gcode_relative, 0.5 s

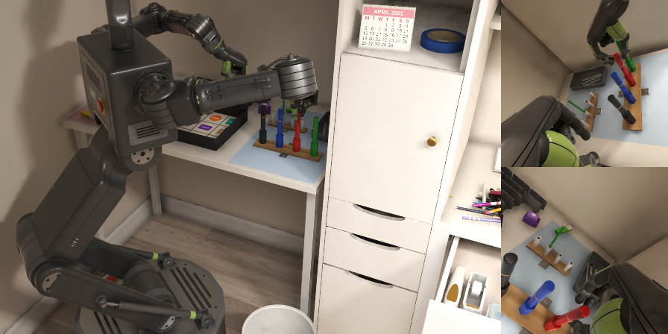R 524 -82 141, -1 0 -100, 80 60 0, 21, tips 15 29 124, 23 64 125, 6 65 125, -10 40 66, -21 39 60. L 403 101 194, 0 -1 -100, -94 34 0, 8, tips 15 -30 125, 16 -63 126, 6 -43 74, -10 -40 66, -22 -39 59. Base. Camera -402 -1419 1006, 41 73 -55, 87 -49 0

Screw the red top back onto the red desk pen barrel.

T1 G91 G1 X0.9 Y-0.3 Z0.8 A0.0 B0.1 C-2.9 S0.0
T1 M100 (thumb) 0.4 7.0 0.0
T1 M100 (index) 0.0 -6.8 0.1
T1 M100 (middle) 0.5 -7.8 0.1
T2 G91 G1 X0.0 Y0.0 Z0.0 A0.0 B0.0 C0.0 S8.0
